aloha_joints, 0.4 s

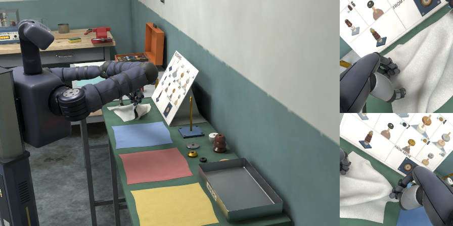R joints 102 17 -101 101 63 -95 121, 553 -34 93, 8 7 -99, 81 -58 3, 0, tips 11 51 116, 20 38 121, 4 62 124, -12 47 122, -28 49 110. L joints 74 35 -76 85 71 -55 15, 637 97 16, -2 -6 -100, -81 58 -2, 39, tips 15 -20 125, 21 -72 126, 4 -77 126, -12 -72 122, -27 -74 109. Torso joints 617. Base. Camera -839 -1511 843, 69 62 -37, 66 -75 -2
[1.294, 0.610, -1.330, 1.476, 1.241, -0.965, 0.262, 0.41, 0.015, -0.020, 0.125, 0.021, -0.072, 0.126, 0.004, -0.077, 0.126, -0.012, -0.072, 0.122, -0.027, -0.074, 0.109, 1.773, 0.290, -1.755, 1.768, 1.106, -1.667, 2.119, 0.00, 0.011, 0.051, 0.116, 0.020, 0.038, 0.121, 0.004, 0.062, 0.124, -0.012, 0.047, 0.122, -0.028, 0.049, 0.110, 0.617, 0.000, 0.000, 0.000]

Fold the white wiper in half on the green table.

[1.288, 0.609, -1.335, 1.473, 1.243, -0.968, 0.260, 0.00, 0.020, -0.064, 0.107, 0.020, -0.047, 0.118, 0.004, -0.060, 0.121, -0.012, -0.066, 0.122, -0.027, -0.068, 0.109, 1.773, 0.290, -1.755, 1.767, 1.107, -1.666, 2.118, 0.00, 0.019, 0.070, 0.105, 0.018, 0.025, 0.113, 0.004, 0.055, 0.121, -0.012, 0.047, 0.122, -0.028, 0.049, 0.110, 0.617, 0.000, 0.000, 0.000]
